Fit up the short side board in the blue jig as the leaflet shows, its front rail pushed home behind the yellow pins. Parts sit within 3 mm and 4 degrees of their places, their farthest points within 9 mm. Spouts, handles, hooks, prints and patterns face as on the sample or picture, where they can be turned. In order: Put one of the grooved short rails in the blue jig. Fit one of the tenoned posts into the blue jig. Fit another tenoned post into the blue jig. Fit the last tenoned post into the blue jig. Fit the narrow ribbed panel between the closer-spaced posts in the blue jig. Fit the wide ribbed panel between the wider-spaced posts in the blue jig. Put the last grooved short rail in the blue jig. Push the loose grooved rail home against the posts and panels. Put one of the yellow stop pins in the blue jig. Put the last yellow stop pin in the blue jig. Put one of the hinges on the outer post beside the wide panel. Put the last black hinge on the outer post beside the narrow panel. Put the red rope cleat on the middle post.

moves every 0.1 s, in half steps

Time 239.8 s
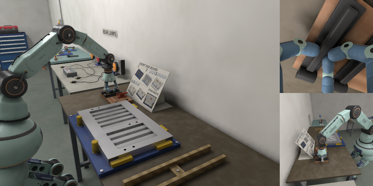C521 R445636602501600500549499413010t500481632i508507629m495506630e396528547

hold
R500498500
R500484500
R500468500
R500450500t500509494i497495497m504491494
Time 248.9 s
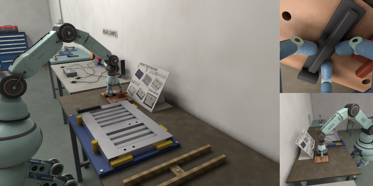C521 R453637588499600500549500413031t500477632i520512633m480512633e400525541

Rt500505500i496498500m504497500
hold
Ri496498500m504497500
Rt500504500i496498500m504497500
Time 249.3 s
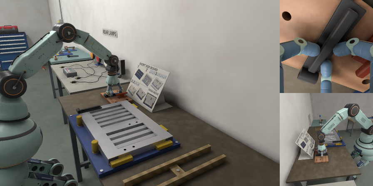C521 R453637588499600500549500413022t500481633i517510633m484509633e399525541

Rt500499500i496497500m504497500
Rt500498500i496497500m505497500
Ri501500500m505497500
Rm505497500
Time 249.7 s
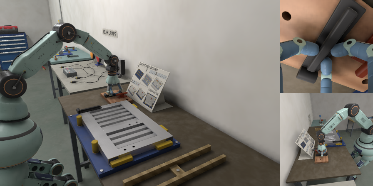C521 R453636588499600500549500413018t500479633i514508633m488507633e399525541

Rt500503499i497498498m502499498
Rt500506497i492495496m505497496
Rt500509495i488493493m508495493
Rt500509495m508494493
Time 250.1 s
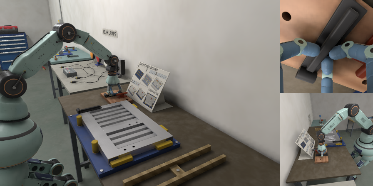C521 R453637588499600500549500413011t500481632i509507631m492507631e400525541

R500500500t500509495i493493495m507493494
Rt500510495i496493496
Rm504492496
Rt500509495
hold
R500498500i497492496m504491495
R500484500
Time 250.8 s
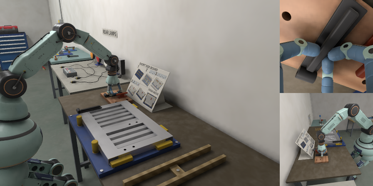C521 R453637588499600500549500413010t500481632i507507631m493507631e399525541

R500466500
R500448500
R501438496t500510494i498492496m503491495
R504424478
